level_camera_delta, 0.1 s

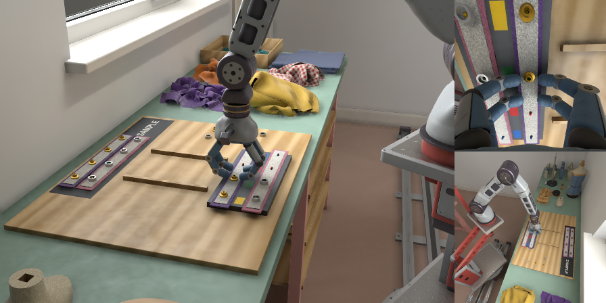R 22 550 1101, 0 100 0, -96 0 28, 24, tips 19 -21 131, 18 19 131, -18 19 131, -18 -19 131. Base. Camera 581, 0 41 91, 100 0 0

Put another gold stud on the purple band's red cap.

R500492503500500500501t500500499i500501499m500501500r500499500 B500500500
